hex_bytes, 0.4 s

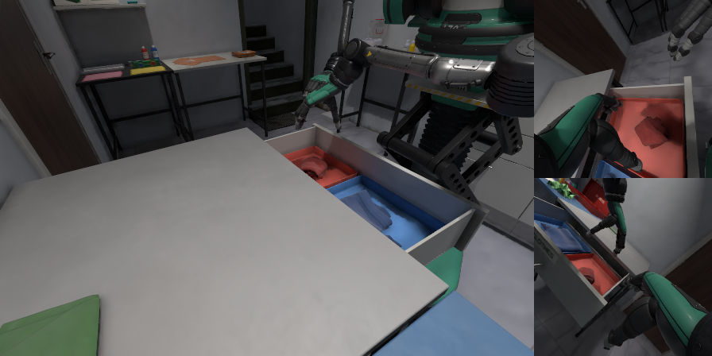R 188 309 938, -24 93 -27, -61 -36 -70, 96, tips 15 -12 123, 21 105 125, 4 106 125, -13 106 122, -27 101 104. L 147 296 714, 6 100 -2, 92 -6 -38, 96, tips 15 12 123, 21 -106 124, 4 -106 126, -12 -107 122, -28 -104 102. Base. Camera 487, -3 57 82, 100 5 0

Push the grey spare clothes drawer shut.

9836218C06E97E181D0008008008008008008008008008008008008008008008005F29B26E88ED7FB6C7000800800800800800800800800800800800800800800800800800800
